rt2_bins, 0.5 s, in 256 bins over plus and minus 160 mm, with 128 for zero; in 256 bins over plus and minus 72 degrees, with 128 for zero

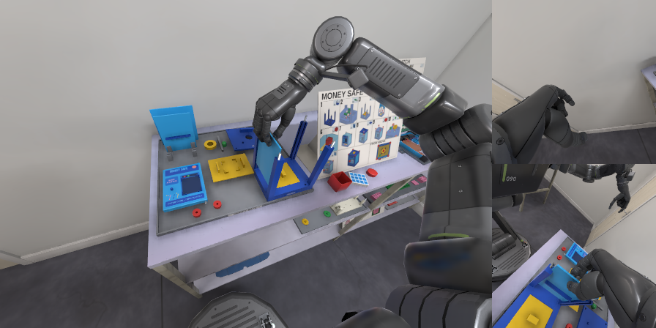R 441 -217 211, 1 0 -100, -8 100 0, 0, tips 15 39 124, 20 53 125, 5 53 125, -13 51 121, -27 52 109. L 500 346 274, 24 9 -97, -91 -33 -26, 40, tips 15 -9 125, 15 -85 125, 6 -44 74, -10 -40 66, -21 -39 59. Base. Head -20 38. Camera 151 -29 471, 64 -27 -72, -34 -94 5

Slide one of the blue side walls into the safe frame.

0 128 128 109 128 128 128 255 129 122 130 128 132 130 128 129 128 128 128 128 128 128 128 128 128 128 128 128 128 148 128 128 128 128 128 128 128 128 128 128 128 128 128 128 128 128 128 128 128 128
